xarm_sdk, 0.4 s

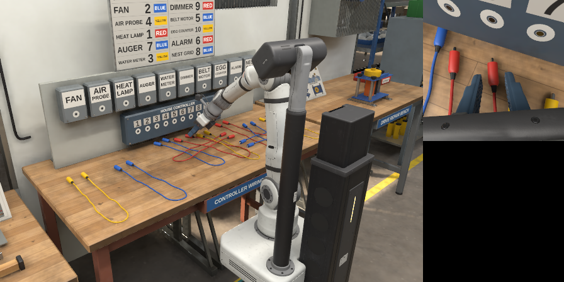R 584 -31 31, 59 26 -77, 41 -91 0, 30. Base. Camera -616 932 661, 68 -61 -40, -67 -75 1
arm.set_servo_cartesian([584.5, -31.1, 30.8, -179.9, -39.9, 23.9])
arm.set_gripper_position(228)
base.move(0.0, 0.0, 0.0)

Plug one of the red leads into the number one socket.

arm.set_servo_cartesian([597.8, -25.4, 14.4, -180.0, -40.0, 23.9])
